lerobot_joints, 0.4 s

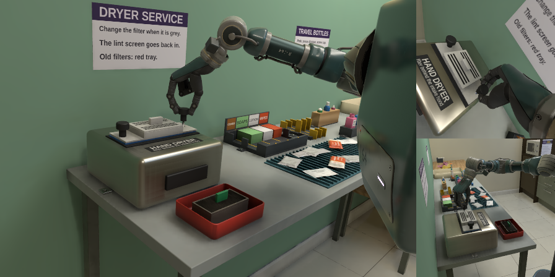R joints 131 104 -120 111 -105 68 -165, 435 -470 171, 0 -2 -100, 100 -8 0, 20, tips 16 29 124, 24 65 125, 6 63 126, -10 42 56, -22 42 51. Torso joints 706. Base. Camera 215 378 372, 17 -94 -30, -98 -20 8
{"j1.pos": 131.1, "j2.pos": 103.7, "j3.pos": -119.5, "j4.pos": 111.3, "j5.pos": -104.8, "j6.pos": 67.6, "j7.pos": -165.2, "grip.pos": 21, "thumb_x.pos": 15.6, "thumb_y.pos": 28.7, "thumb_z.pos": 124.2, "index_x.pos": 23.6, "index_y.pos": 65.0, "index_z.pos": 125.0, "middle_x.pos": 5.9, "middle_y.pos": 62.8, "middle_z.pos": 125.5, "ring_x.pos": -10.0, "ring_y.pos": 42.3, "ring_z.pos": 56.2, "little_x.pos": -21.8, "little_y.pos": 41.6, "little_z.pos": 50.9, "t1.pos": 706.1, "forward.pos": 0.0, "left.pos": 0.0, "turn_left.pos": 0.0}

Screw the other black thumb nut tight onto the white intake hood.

{"j1.pos": 130.5, "j2.pos": 104.0, "j3.pos": -120.1, "j4.pos": 111.4, "j5.pos": -105.3, "j6.pos": 66.5, "j7.pos": -165.2, "grip.pos": 5, "thumb_x.pos": 17.2, "thumb_y.pos": 48.6, "thumb_z.pos": 118.2, "index_x.pos": 22.8, "index_y.pos": 56.2, "index_z.pos": 122.8, "middle_x.pos": 5.5, "middle_y.pos": 52.9, "middle_z.pos": 121.3, "ring_x.pos": -10.4, "ring_y.pos": 41.8, "ring_z.pos": 56.7, "little_x.pos": -21.3, "little_y.pos": 41.4, "little_z.pos": 51.0, "t1.pos": 706.1, "forward.pos": 0.0, "left.pos": 0.0, "turn_left.pos": 0.0}
